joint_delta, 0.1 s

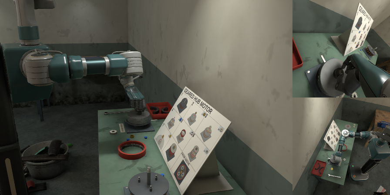R joints 91 9 -109 84 77 -104 155, 537 -11 92, 0 0 -100, 18 -98 0, 13, tips 17 27 107, 17 67 108, 7 44 74, -10 41 65, -21 39 59. Torso joints 736. Base. Camera -41 -1104 585, 47 82 -32, 87 -50 1

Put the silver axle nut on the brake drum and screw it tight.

R539551455630388605327499t500500500i500500500m500500501r500499500l500500500 B500500500
